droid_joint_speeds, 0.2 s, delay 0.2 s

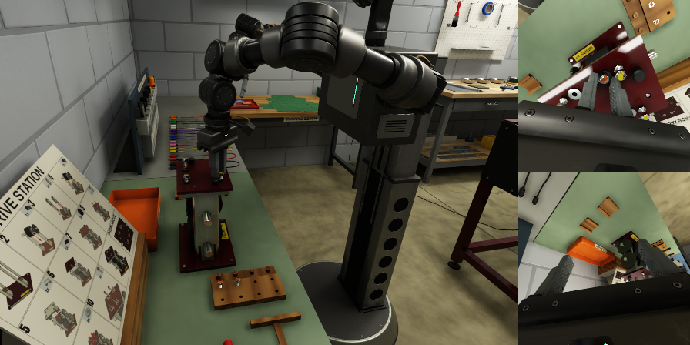R joints 119 70 -99 125 -70 19 95, 455 -333 1122, 25 40 -88, -85 53 0, 100. L joints 111 19 -116 90 -71 19 114, 568 178 1022, 0 0 -100, 72 70 0, 20. Torso joints 765. Camera 667 950 1394, -24 -87 -43, -97 24 4

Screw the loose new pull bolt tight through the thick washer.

[0.00, 0.01, 0.00, 0.00, 0.00, 0.00, 0.00, 0.09, 0.00, 0.00, 0.01, -0.01, -0.01, 0.00, 0.03, 0.93, 0.000]
